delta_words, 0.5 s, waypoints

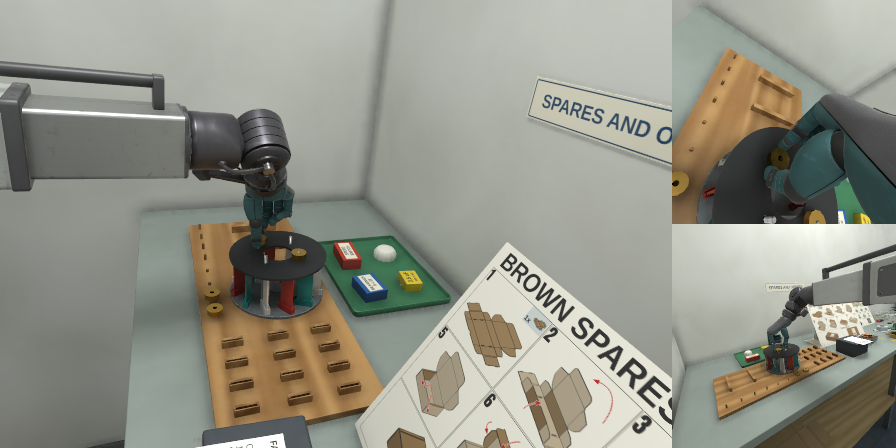R -102 373 699, 0 100 -1, -2 1 100, 7, tips 17 29 122, 15 67 123, 6 36 86, -9 31 78, -18 32 70. Base. Camera 1335, 4 43 90, 100 -9 0

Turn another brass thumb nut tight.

R right 0 cw 56 close 7t500515495i501488498m501497492r500498494l502498492 B500500500
